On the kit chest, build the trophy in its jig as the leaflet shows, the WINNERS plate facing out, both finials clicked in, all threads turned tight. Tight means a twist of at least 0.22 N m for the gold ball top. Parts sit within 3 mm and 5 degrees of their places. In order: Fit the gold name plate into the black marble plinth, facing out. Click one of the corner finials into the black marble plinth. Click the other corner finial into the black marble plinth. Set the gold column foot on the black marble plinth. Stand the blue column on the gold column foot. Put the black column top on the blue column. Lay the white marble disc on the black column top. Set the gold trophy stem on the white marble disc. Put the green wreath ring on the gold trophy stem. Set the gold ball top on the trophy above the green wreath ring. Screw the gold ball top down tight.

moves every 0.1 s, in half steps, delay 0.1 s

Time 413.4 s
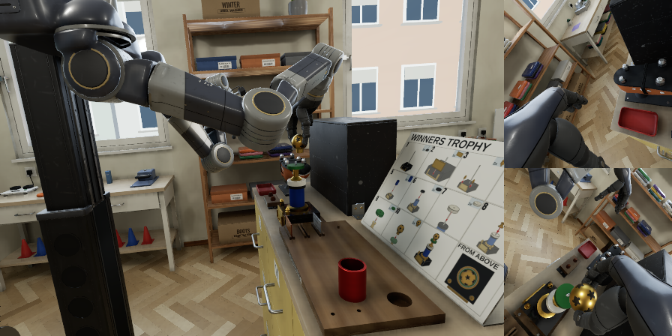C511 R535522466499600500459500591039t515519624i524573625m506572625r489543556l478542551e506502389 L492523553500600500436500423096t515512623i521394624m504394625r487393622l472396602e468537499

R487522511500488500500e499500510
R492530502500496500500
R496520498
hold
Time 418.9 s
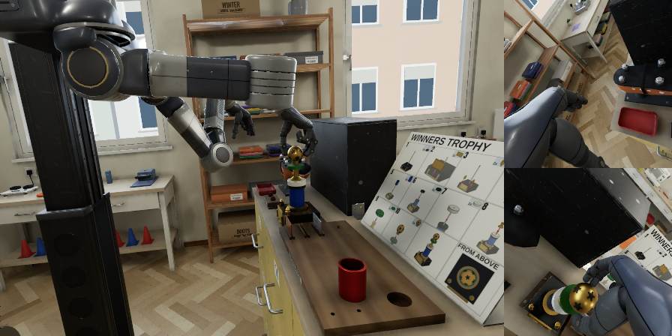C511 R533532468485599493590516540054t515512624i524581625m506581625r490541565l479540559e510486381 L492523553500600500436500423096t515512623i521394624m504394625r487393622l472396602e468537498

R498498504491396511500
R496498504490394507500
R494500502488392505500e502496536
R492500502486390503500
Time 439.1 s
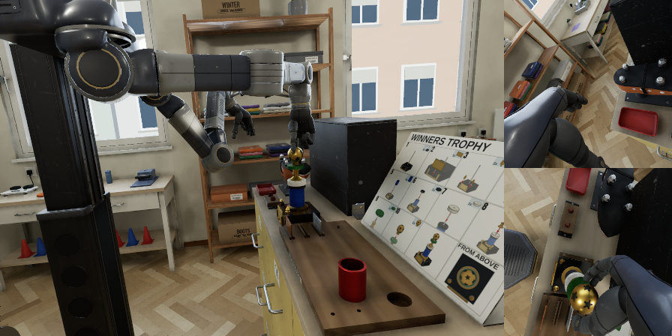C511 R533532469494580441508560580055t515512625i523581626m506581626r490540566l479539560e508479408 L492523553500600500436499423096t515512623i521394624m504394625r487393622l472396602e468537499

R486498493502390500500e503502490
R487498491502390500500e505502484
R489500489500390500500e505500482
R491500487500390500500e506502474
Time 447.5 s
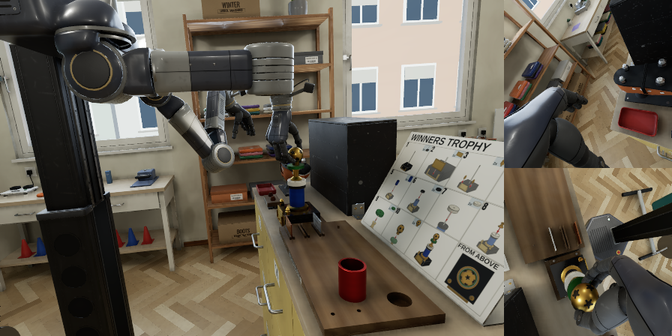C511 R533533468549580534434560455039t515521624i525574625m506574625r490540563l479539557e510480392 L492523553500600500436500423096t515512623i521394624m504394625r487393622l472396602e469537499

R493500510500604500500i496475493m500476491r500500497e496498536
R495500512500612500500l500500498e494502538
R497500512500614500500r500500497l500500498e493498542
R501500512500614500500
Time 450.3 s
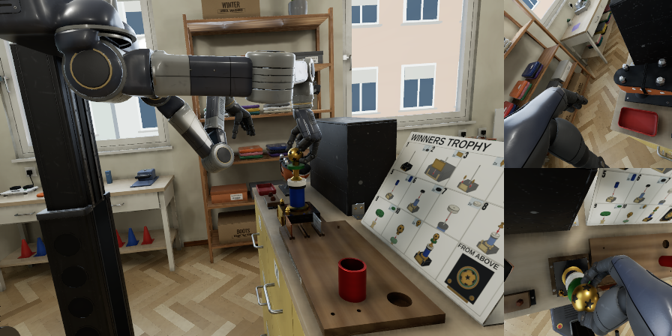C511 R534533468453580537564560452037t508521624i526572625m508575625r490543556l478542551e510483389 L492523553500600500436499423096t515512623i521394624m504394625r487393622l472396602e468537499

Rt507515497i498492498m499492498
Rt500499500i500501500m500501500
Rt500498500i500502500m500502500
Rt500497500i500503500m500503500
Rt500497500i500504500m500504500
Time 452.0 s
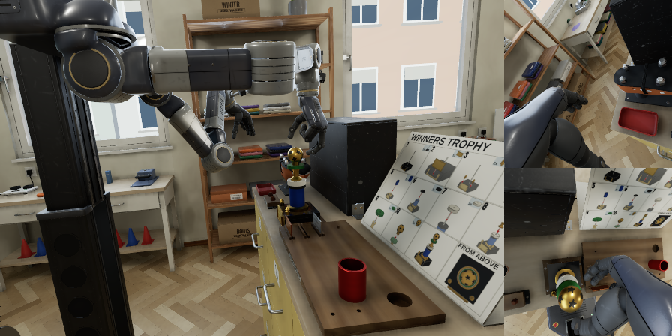C511 R536523460450580533566560455061t514509624i524584625m506585625r490540565l478539559e511478382 L492523553500600499436499424096t515512623i521394624m504394625r487393622l472396602e468537499

R438470432502466502500e492488427
R436472432502464502500e487476425
R440476436500466500500t501501500e484464435
R453482451498474500500e483464447
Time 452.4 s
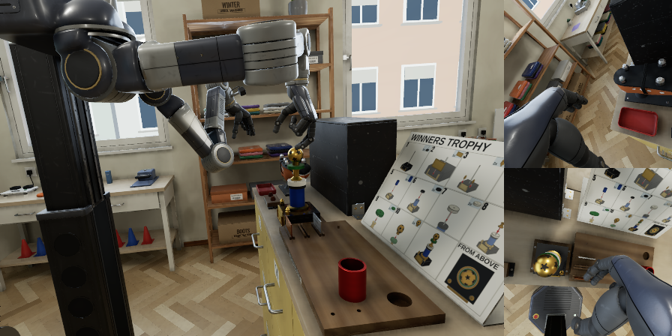C511 R523516445444580521576560474061t514509624i524584625m506585625r490540566l478539560e508473365 L492522553500600500436499423096t515512623i521394624m504394625r487393622l472396602e468537499

R470488468500484502500e488478467
R485492485500492502500
hold
hold
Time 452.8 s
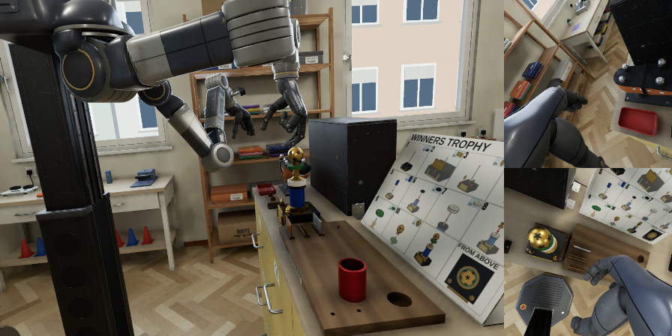C511 R517514438441580514578560482060t515509624i524584625m506585625r490540566l478539560e506470361 L492523553500600500436500423096t515512623i521394624m504394625r487393622l472396602e468537499

hold
hold
hold
hold
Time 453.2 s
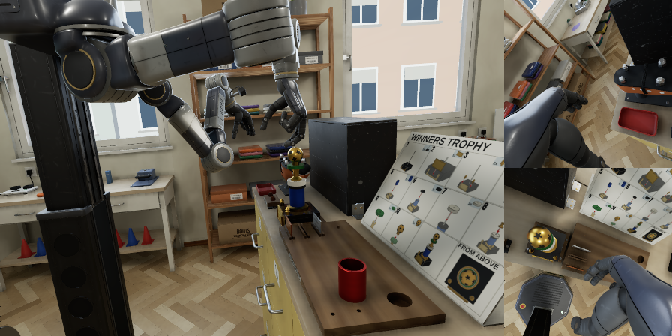C511 R517514438441580514578560482060t515509624i524584625m506585625r490540566l478539560e506470361 L492523553500600500436499424096t515512623i521394624m504394625r487393622l472396602e468537499

hold
hold
hold
hold
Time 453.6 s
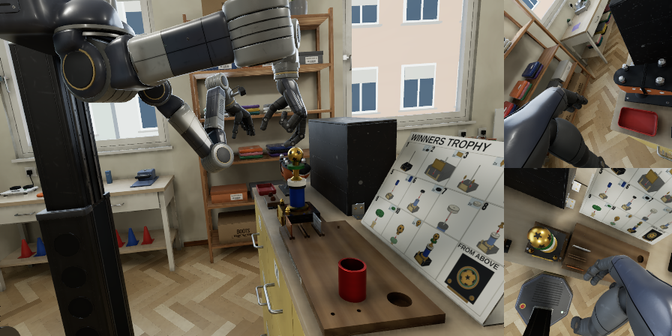C511 R517514438441580514578560482060t515509624i524584625m506585625r490540566l478539560e506470361 L492523553500600500436500423096t515512623i521394624m504394625r487393622l472396602e468537499

hold
hold
hold
hold
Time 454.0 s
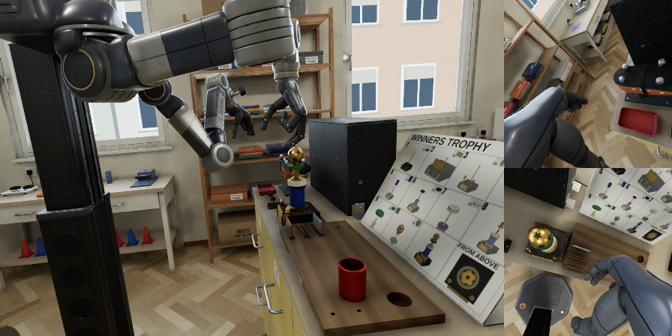C511 R517514438441580514578560482060t515509624i524584625m506585625r490540566l478539560e506470361 L492523553500600500436500423096t515512623i521394624m504394625r487393622l472396602e468537499

done
